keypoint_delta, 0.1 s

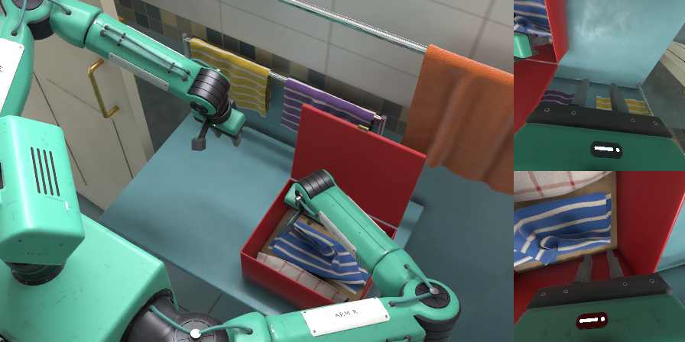R 99 1243 729, -7 97 25, -86 -18 48, 29. L -83 1046 830, 13 97 21, -85 0 53, 40. Base. Camera 1328, -1 82 57, 100 1 0

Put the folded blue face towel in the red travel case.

R506489498511501488503503494 L500500500 B500500500
